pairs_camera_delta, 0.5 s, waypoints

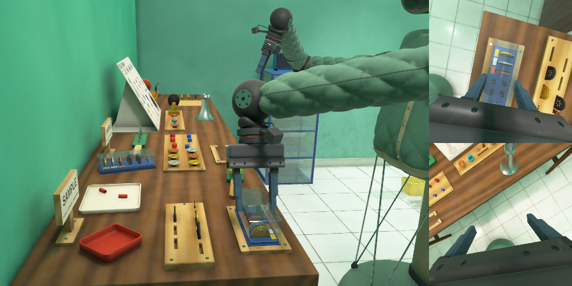R 189 -304 1606, -35 88 33, 23 -26 94, 110. L 83 123 785, 2 100 -4, -99 1 -11, 58. Base. Camera 383, 2 -96 -27

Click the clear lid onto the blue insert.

R: position x=+0 y=+0 z=+0 rotation rx=-0.1 ry=+0.0 rz=+0.0 | L: position x=+0 y=-1 z=+2 grip=-5 | base forward=+0 left=+0 turn_left=+0.0
